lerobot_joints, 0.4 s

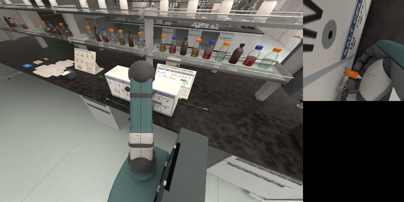R joints 67 31 125 -3 139, 273 -472 888, 66 -55 -52, -59 5 -81, 11, tips 17 28 106, 17 66 108, 6 44 73. Torso joints 642. Base. Head -66 46. Camera -27 99 1595, 29 -64 -72, -91 -41 0
{"j1.pos": 66.9, "j2.pos": 31.5, "j3.pos": 125.4, "j4.pos": -2.9, "j5.pos": 139.3, "grip.pos": 12, "thumb_x.pos": 17.0, "thumb_y.pos": 28.5, "thumb_z.pos": 106.2, "index_x.pos": 17.3, "index_y.pos": 66.2, "index_z.pos": 107.7, "middle_x.pos": 6.3, "middle_y.pos": 43.7, "middle_z.pos": 73.5, "t1.pos": 641.8, "forward.pos": 0.0, "left.pos": 0.0, "turn_left.pos": 0.0, "pan.pos": -65.8, "tilt.pos": 45.7}

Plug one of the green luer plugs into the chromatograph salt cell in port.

{"j1.pos": 66.2, "j2.pos": 21.8, "j3.pos": 134.6, "j4.pos": -3.3, "j5.pos": 136.6, "grip.pos": 12, "thumb_x.pos": 16.8, "thumb_y.pos": 28.5, "thumb_z.pos": 106.3, "index_x.pos": 17.4, "index_y.pos": 66.1, "index_z.pos": 107.5, "middle_x.pos": 6.3, "middle_y.pos": 43.8, "middle_z.pos": 74.2, "t1.pos": 641.9, "forward.pos": 0.0, "left.pos": 0.0, "turn_left.pos": 0.0, "pan.pos": -65.7, "tilt.pos": 45.7}
